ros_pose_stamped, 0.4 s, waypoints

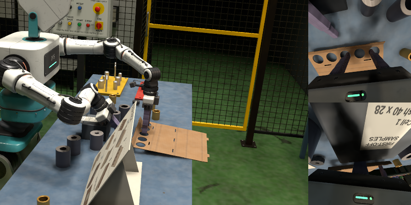R 477 -6 22, 59 19 -78, 0 97 24, 0. L 567 73 33, -4 0 -100, 1 100 0, 79. Base. Camera 700 -1744 825, -5 94 -34, 99 9 8
right_pose: {position: {x: 0.4768, y: -0.0056, z: 0.0221}, orientation: {x: 0.040, y: 0.943, z: 0.116, w: 0.308}}
right_gripper: {position: 0.0000}
left_pose: {position: {x: 0.5668, y: 0.0734, z: 0.0335}, orientation: {x: -0.007, y: -1.000, z: 0.000, w: 0.021}}
left_gripper: {position: 0.0793}
base: {forward: 0.0000, left: 0.0000, turn_left: 0.000}

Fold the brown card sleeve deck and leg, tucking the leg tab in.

right_pose: {position: {x: 0.4712, y: -0.0022, z: 0.0214}, orientation: {x: 0.040, y: 0.944, z: 0.116, w: 0.307}}
left_pose: {position: {x: 0.5283, y: 0.0872, z: 0.0484}, orientation: {x: -0.007, y: -0.999, z: -0.001, w: 0.047}}
left_gripper: {position: 0.0699}
